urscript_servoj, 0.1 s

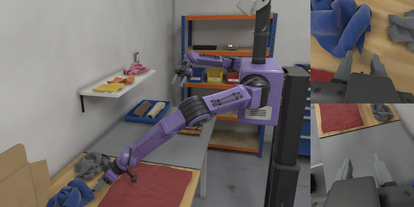R joints 64 77 125 121 -46 -68 -27, 476 -176 327, 26 72 -65, 97 -20 17, 45. L joints 91 48 40 65 -128 -10 78, 681 457 36, 70 6 -71, 9 -100 1, 40. Torso joints 805. Base. Camera 148 1323 732, 28 -90 -32, -96 -29 -3
servoj([1.1166, 1.3439, 2.1845, 2.1082, -0.8085, -1.1787, -0.4783]) # right
rq_move(132) # right
servoj([1.5913, 0.8350, 0.7050, 1.1390, -2.2390, -0.1743, 1.3689]) # left
rq_move(147) # left
set_torso([0.805])
set_base([0.000, 0.000, 0.0000])

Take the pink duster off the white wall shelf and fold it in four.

servoj([1.1163, 1.3450, 2.1848, 2.1087, -0.8071, -1.1786, -0.4795]) # right
servoj([1.5670, 0.7018, 0.5707, 0.9807, -2.1292, -0.0484, 1.3498]) # left
set_base([0.000, 0.000, 0.0003])
